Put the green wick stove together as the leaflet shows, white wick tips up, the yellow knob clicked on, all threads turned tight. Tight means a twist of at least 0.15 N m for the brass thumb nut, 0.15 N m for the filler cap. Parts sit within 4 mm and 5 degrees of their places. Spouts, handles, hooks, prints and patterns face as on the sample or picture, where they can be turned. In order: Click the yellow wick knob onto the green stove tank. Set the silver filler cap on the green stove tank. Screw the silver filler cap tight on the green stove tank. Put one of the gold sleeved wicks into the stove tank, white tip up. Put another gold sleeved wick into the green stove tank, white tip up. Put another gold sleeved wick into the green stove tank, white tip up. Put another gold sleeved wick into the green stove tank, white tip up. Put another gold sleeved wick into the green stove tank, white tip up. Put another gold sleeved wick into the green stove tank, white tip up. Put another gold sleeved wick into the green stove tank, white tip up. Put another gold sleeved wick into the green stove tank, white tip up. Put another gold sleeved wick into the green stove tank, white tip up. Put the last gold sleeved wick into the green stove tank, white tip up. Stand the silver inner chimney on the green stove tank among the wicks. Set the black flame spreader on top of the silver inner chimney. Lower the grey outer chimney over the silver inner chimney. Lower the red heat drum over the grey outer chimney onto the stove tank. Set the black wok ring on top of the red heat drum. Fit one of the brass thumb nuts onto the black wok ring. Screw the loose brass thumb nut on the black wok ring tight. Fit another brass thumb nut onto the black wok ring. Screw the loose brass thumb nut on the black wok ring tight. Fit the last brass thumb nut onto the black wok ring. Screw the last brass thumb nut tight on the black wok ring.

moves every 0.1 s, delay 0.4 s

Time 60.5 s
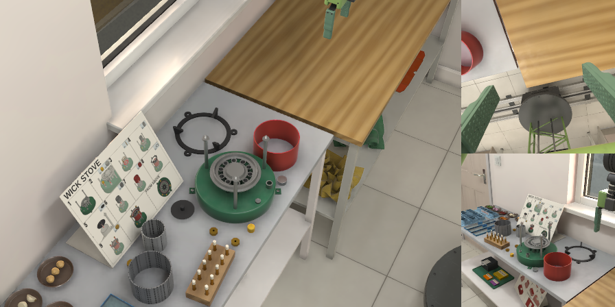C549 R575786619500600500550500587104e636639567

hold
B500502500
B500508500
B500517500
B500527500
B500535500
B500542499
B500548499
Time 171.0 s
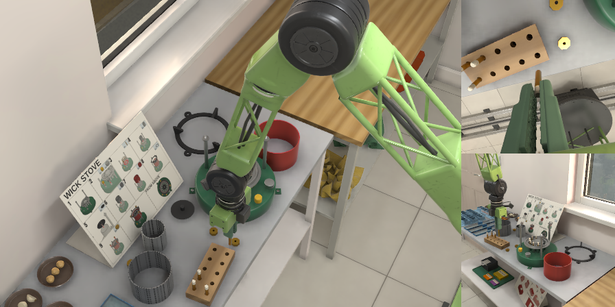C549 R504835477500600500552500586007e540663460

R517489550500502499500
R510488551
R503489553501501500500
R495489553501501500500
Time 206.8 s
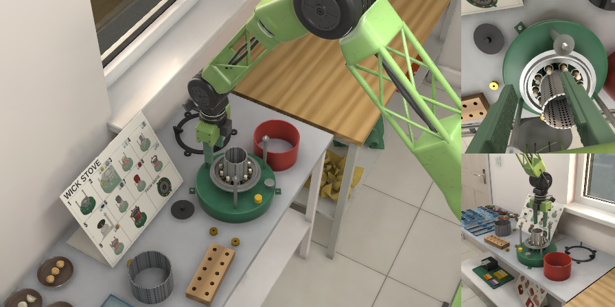C549 R489826530500600500540500592045e549669491

R481541482500504500500
R488546489500504500500
R493545493500503501500
R498534498500503501500
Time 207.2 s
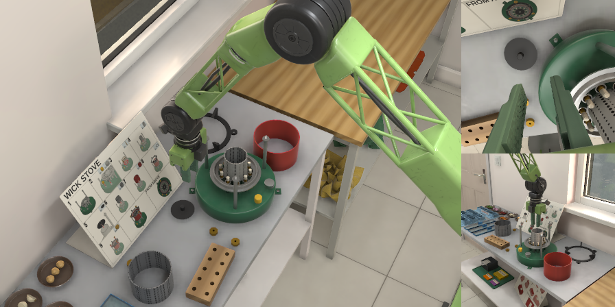C549 R475836518500600500544500590029e536679485

R500522499
R500510500
hold
R500500500
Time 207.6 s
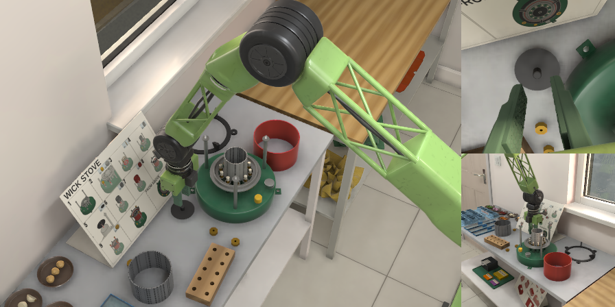C549 R470855514500600500549500587029e525692485

hold
R500501500
R500505500
R500510500
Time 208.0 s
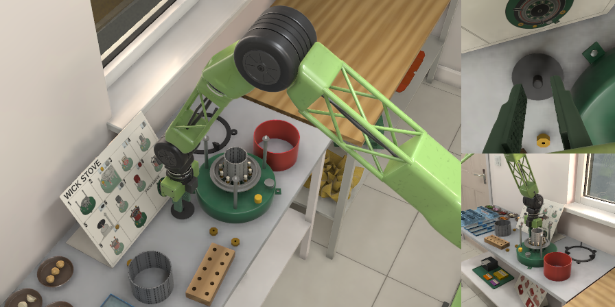C549 R470859514500600500550500587029e523697486

R499513500
R500512500
R500507500
hold
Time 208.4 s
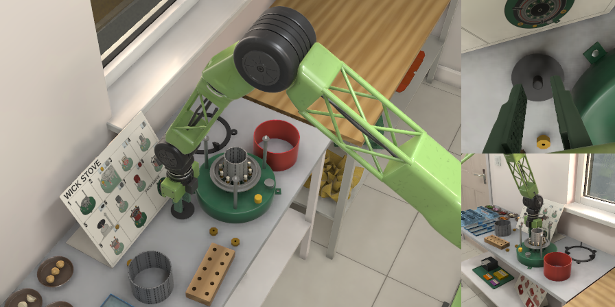C549 R470860514500600500550500587029e523697486

hold
R500501500500500500478
hold
hold
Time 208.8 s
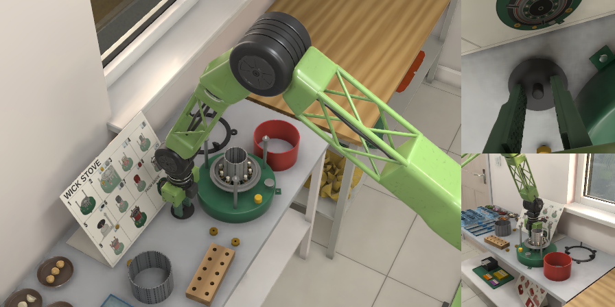C549 R470864514500600500550500587029e521701487

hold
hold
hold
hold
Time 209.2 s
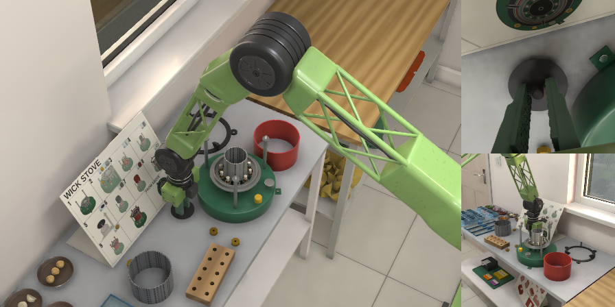C549 R470864514500600500550500587012e521701487

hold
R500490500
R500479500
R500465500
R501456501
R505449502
